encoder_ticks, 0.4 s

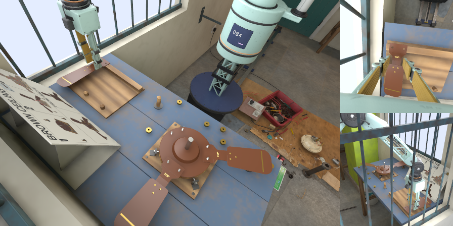R joints 27 60 78 1 43 -26, 859 -429 60, 0 1 -100, 4 100 1, 52. Torso joints 158. Camera 1219 199 610, -53 -27 -81, -59 80 12
2361,2727,2934,2054,2534,1754,52,158

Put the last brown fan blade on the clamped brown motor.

2358,2737,2937,2046,2517,1756,52,158
